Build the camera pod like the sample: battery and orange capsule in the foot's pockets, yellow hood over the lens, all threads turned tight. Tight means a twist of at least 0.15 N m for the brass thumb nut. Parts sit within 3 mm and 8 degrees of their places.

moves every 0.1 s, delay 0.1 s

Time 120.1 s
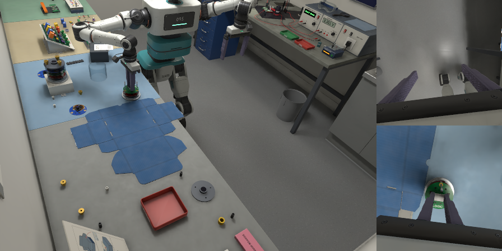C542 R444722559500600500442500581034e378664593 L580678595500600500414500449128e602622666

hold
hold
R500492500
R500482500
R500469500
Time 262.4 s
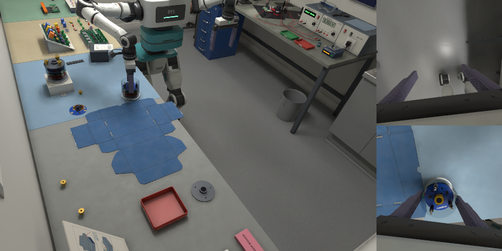C542 R444719558500600500475500597095e383637601 L567678618500600500414500449128e588622690

hold
R500502500
R500504500500500500511
R500503500e502496500
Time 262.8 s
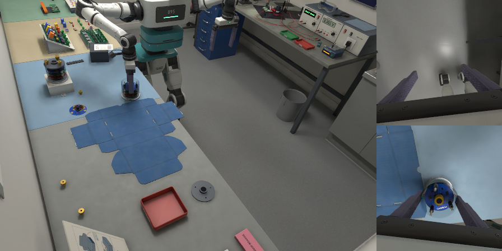C542 R444720558500600500475500597095e383637601 L567678619500600500414500449128e588622690

hold
R500501500
hold
hold
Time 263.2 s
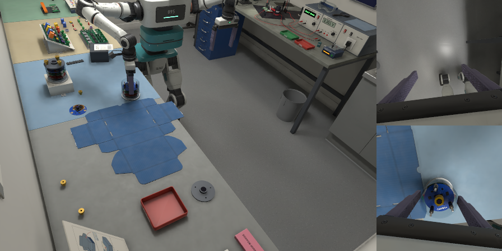C542 R444720558500600500475500597106e384636601 L567678619500600500414500449128e588622690

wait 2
R500493500
R500484500
R500472500
R500465500
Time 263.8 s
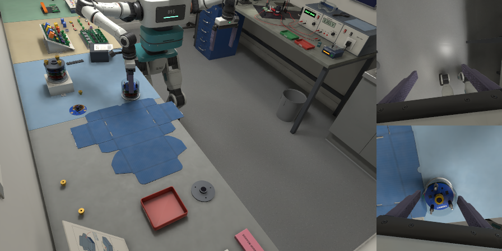C542 R443715558500600500475500597106e383634602 L567678619500600500414500449128e588622690

R500471500
R500483500
R500493500
hold
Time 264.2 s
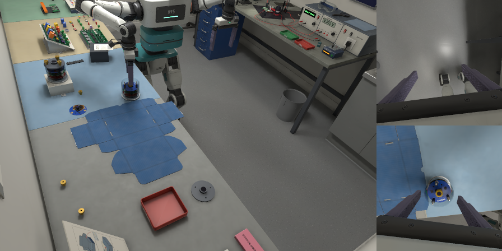C542 R444705558500600500475500597106e383632603 L567678619500600500414500449128e588622690

hold
B501500500
B504500500
B510500500
B517500500
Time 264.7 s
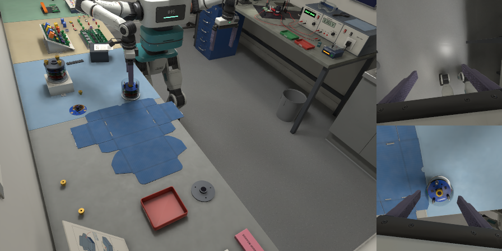C542 R444704558500600500475500597106e384632601 L567678618500600500414500449128e589622688

B524500500
B531500500
B537500500
B543500500
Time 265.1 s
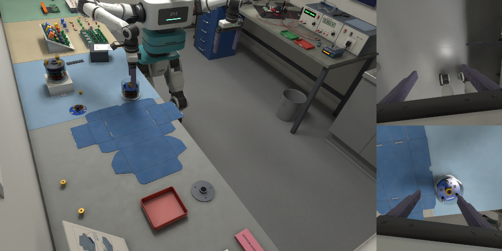C542 R450705548500600500475500597106e391632590 L573678608500600500414500449128e596622677

B549500500
B554500500
B557500500
B561500499
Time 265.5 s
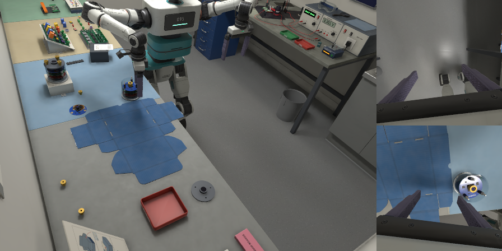C542 R461705528500600500475500597106e403632570 L585678588500600500414500449128e608622657

B565500499
B567500500
B569500500
B570500500
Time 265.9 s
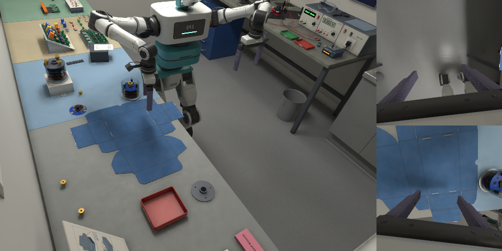C542 R476705503500600500475500597106e418632545 L600678563500600500414500449128e623622631

B571500500
B571500500
B570500500
B568500500
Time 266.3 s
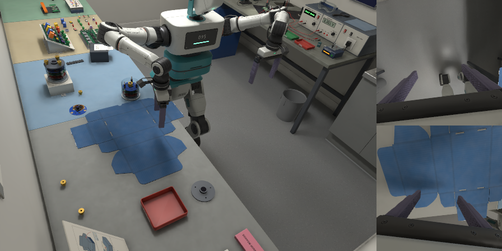C542 R492705476500600500475500597106e434632518 L616678536500600500414500449128e639622604

B565500499
B562500499
B559500500
B555500500
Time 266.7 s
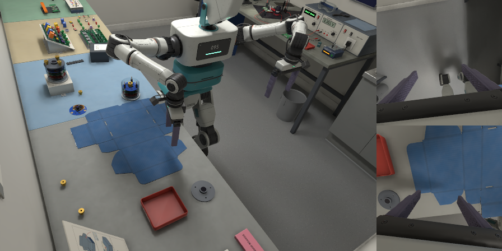C542 R506705452500600500475500597106e448632494 L630678511500600500414500449128e653622580

B550500500
B544500500
B539500500
B533500500
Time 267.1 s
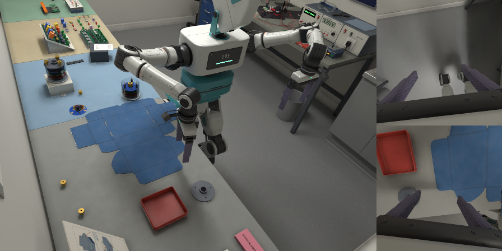C542 R517705433500600500475500597106e458632476 L641679493500600500414500449128e664622562

B526500500
B519500500
B512500500
B506500500
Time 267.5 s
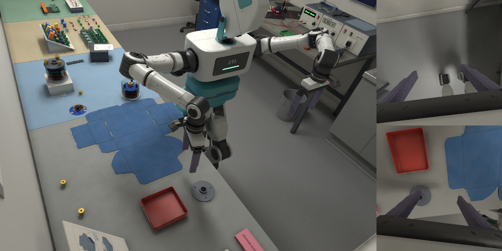C542 R523705424500600500475500597106e463632468 L646679484500600500414500449128e668622554

hold
hold
hold
hold
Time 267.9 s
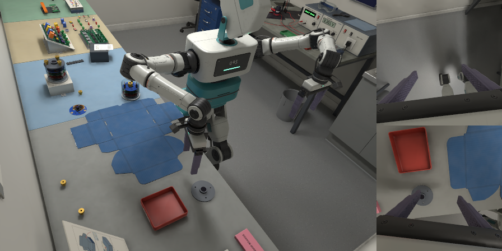C542 R523705423500600500475500597106e463632468 L647678483500600500414500449128e668622554

R502499498500502500460
R506498495500506500460
R511501491500510500460
R515505486500514500460
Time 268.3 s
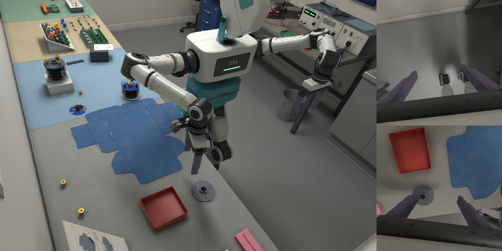C542 R525704422500600500481500598091e467630467 L647678483500600500414500449128e669622554

R518508484500516500465
R518511485500517500500
R517514486499517500500
R515516486499517500500
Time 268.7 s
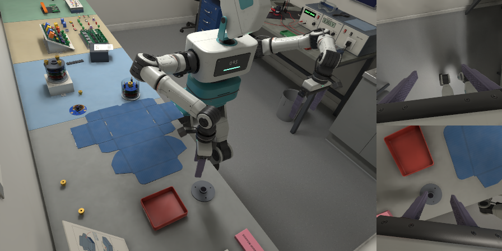C542 R533708416500600501506499600046e477628462 L647678483500600500414500449128e669622554

R513518487500517500500
R512520489500517499500
R510521492499517499500
R507521494499515500500
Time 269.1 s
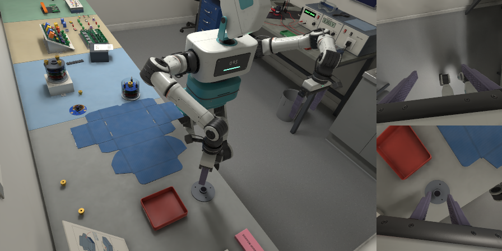C542 R539717411500600501532499595046e485630458 L647678483500600500414500449128e669622554

R504518496499509500500e505509495
R501515498500504500500
R500508499
R501502500
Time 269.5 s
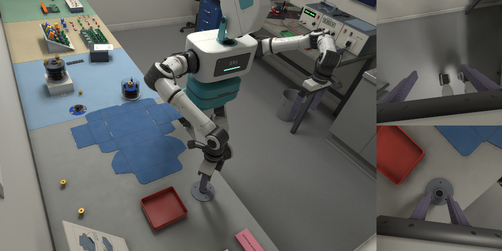C542 R540724409500600501543499590046e487633456 L647678483500600500414500449128e669622554

hold
hold
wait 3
R499500501
hold
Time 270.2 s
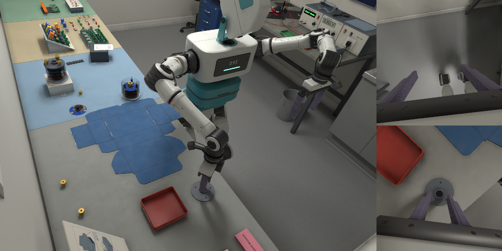C542 R540724409500600500543500590046e487633456 L647678483500600500414500449128e668622554

hold
hold
R500504500
R500509500
R500514500
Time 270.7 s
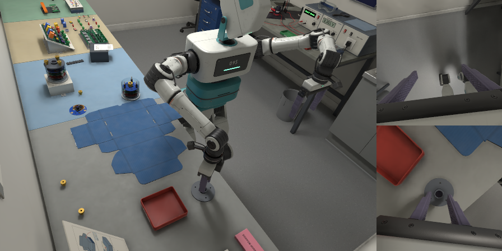C542 R540726410500600501543500590046e487634456 L647678483500600500414500449128e668622554

R500515499
R499513500
R500509500
R500505500
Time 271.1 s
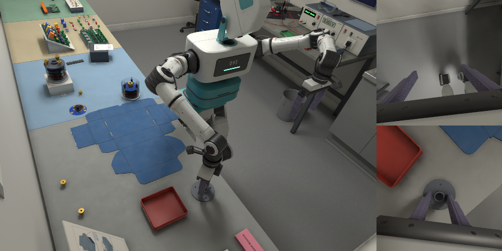C542 R540731409500600501543499590046e488636455 L647678483500600500414500449128e668622554

R500502500
hold
R500500500499500500460
R500500500499500500460
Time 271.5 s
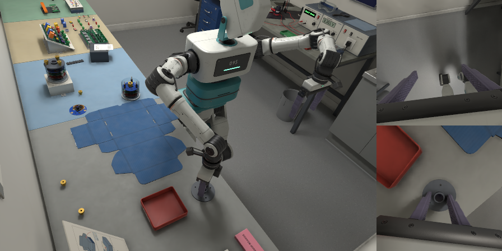C542 R540732409500600500543500590046e488636455 L647678483500600500414500449128e669622554

R500500500500500500460
R500500500500500500467
hold
hold
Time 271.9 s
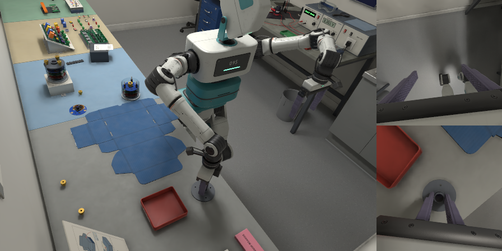C542 R540732410500600500543500590030e488636455 L647678483500600500414500449128e669622554

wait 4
R500492500
R500484500500499500500
R499477500500494500500
R498473501501488500500
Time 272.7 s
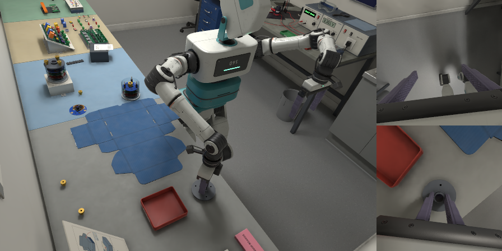C542 R540728409500600500541500591030e487633456 L647678483500600500414500449128e668622554

R497473503501485500500
R495474504500483500500
R492475505500482500500
R490476506500482500500e485497507
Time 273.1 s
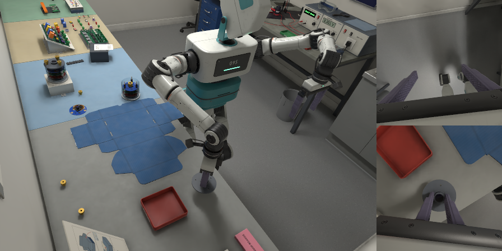C542 R538716411500600500518500598030e482629459 L647678483500600500414500449128e668622554

R487478508500482500500
R485481510501482500500
R484482511501482500500
R483484511500482501500
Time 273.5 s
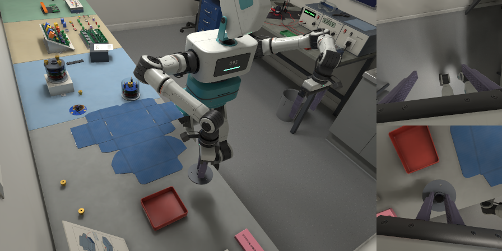C542 R532707414501600500490500600030e474629463 L647678483500600500414500449128e669622554

R481486512500483501500
R480487513501483500500
R480489514501482500500
R479492514500482501500
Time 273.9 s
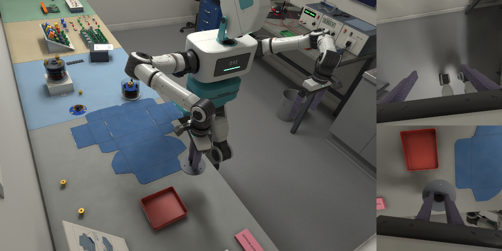C542 R524700419501600500464500593030e464630468 L647678483500600500414500449128e669622554

R479494513500483501500
R479496513500485500500
R482500512501491500500
R486503509
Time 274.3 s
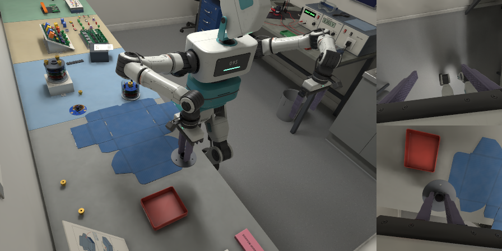C542 R514698425501600500442501582030e455635473 L647678483500600500414500449128e669622554

R493502505
hold
R500500500
hold
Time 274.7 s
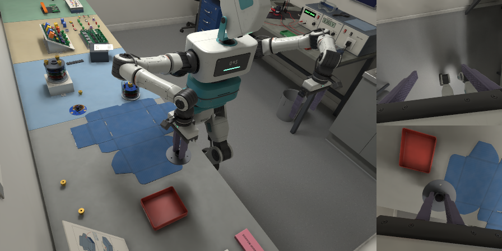C542 R511699427500600501442500581030e454636474 L647678483500600500414500449128e669622554

B499500500
B496500500
B489500500
B481500500
B473500500
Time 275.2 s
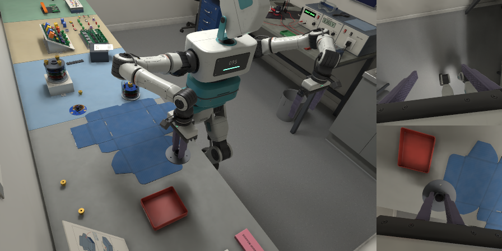C542 R510699429500600501442499581030e451636478 L645679485500600500414500449128e666622558

B466500500
B459500500
B453500500
B447500500
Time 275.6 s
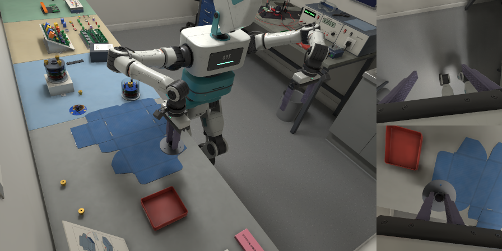C542 R502699443500600501442499581030e442636493 L637679499500600500414500449128e657622573

B442500500
B438500499
B435500499
B433500500
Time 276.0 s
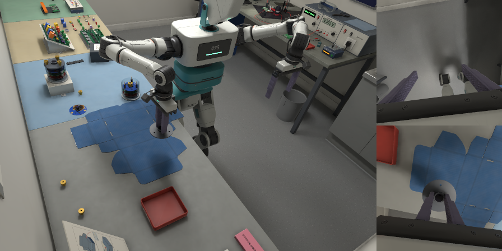C542 R488699466500600501442500581030e428636517 L624678522500600500414500449128e643622596

B431500500
B430500500
B431500500
B432500500
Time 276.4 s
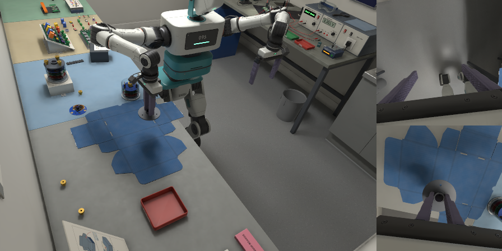C542 R472699492500600501442500581030e413636543 L608678549500600500414500449128e628622623

B433500500
B436500500
B440500500
B445500499
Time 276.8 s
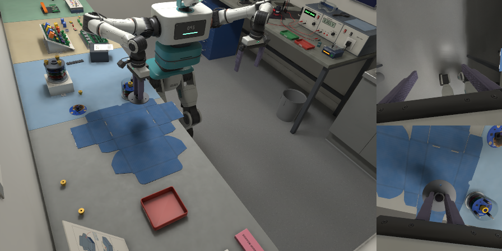C542 R458699518500600500442500581030e398636568 L593678574500600500414500449128e613622647

B450500499
B455500500
B462500500
B469500500
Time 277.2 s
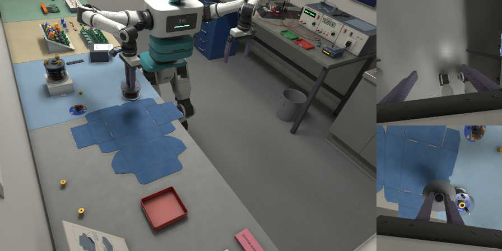C542 R447699536500600500442500582030e388636585 L582678592500600500414500449128e603622665

B476500500
B484500500
B492500500
hold
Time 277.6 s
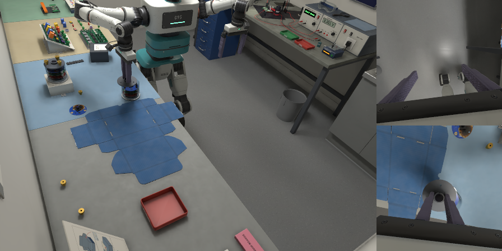C542 R442699545500600500442500582030e384636592 L577678601500600500414500449128e599622671

hold
hold
hold
hold
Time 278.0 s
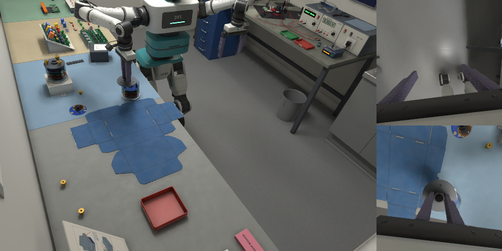C542 R442699544500600501442500582030e384636592 L577678600500600500414500449128e599622671

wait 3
R501501507
R503502516
R504506526
R505510532
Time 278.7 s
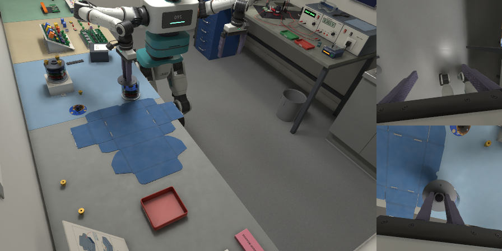C542 R442700549500600500442500582030e381639594 L577678600500600500414500449128e599622671

R504512525
R502511514
R501508506
R501505501
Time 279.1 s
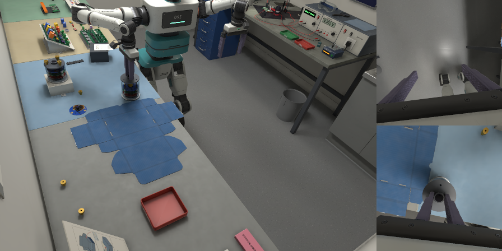C542 R444705558500600500442500582030e379643596 L577678600500600500414500449128e599622671

R500504500
R500503500
R500503500
R500503500
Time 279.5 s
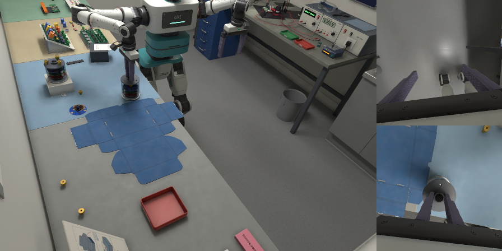C542 R444706559500600501442500582030e379643596 L577678600500600500414500449128e599622671

R500502500
hold
hold
R500504500
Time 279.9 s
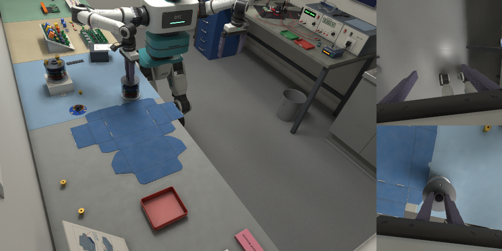C542 R444707558500600500442500581030e378643596 L577678600500600500414500449128e599622671

R500507500
R500508500
R500506500500500500510
R500504500500500500507
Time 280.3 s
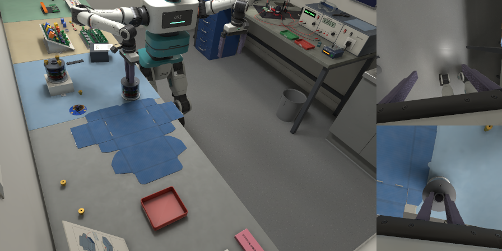C542 R444710558500600500442500581030e378644595 L577678600500600500414500449128e599622671

hold
hold
hold
hold
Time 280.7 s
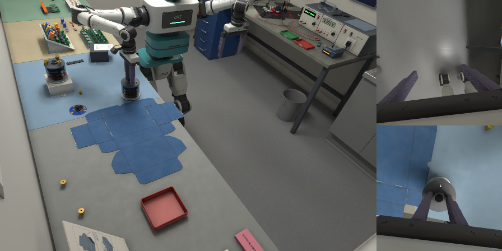C542 R444711558500600500442500581037e378644595 L577678600500600500414500449128e599622671

hold
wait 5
R500494499
R500487499
R501486500
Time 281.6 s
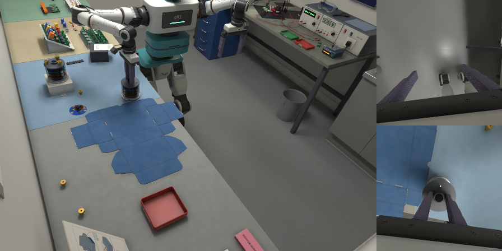C542 R444709558500600500442500582037e379643595 L577678600500600500414500449128e599622671

R501489501
R500494500
R500498500
hold
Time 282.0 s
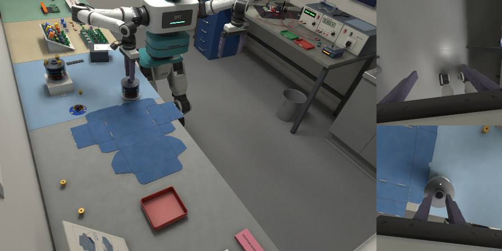C542 R444705558500600500442500582037e379642596 L577678600500600500414500449128e599622671

hold
B502500500
B506500500
B512500500
B518500500
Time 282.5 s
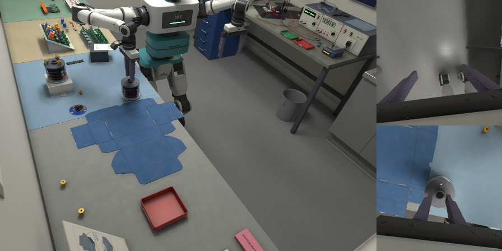C542 R445705557500600500442500581037e380642593 L578678599500600500414500449128e601622669

B524500500
B530500500
B535500500
B540500500
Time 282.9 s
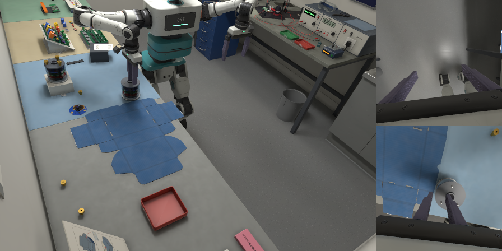C542 R450705547500600500442500581037e387642582 L584678589500600500414500449128e607622658

B546500500
B551500500
B554500500
B558500500
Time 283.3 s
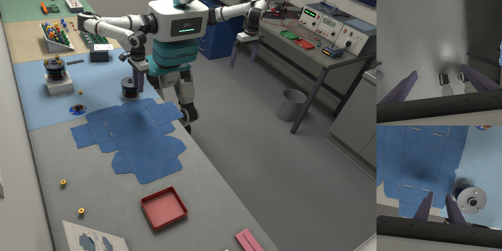C542 R461705529500600500442500581037e398642563 L595678571500600500414500449128e618622639

B561500500
B564500500
B567500500
B569500500
